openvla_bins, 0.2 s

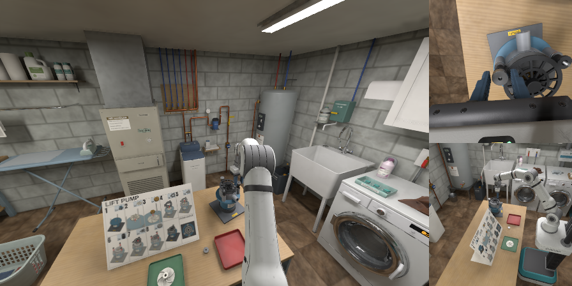R 149 243 883, 0 92 39, -89 17 -41, 34. Base. Camera 780, 0 -92 -39

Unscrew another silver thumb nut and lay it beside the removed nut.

129 128 128 128 169 145 0 128 128 128
